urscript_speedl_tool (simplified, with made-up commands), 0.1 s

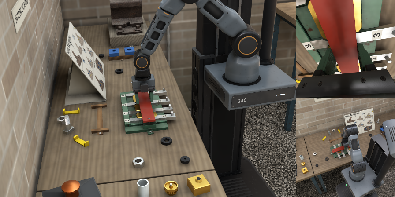R -54 816 1449, 0 100 0, 99 0 13, 50. Base. Camera 874, -2 49 87, 100 4 0

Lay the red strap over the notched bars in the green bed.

speedl(in_tool([-0.003, 0.007, 0.043, 0.00, 0.00, 0.00]), a=5)
rq_move(147)
set_base([0.000, 0.000, 0.00])
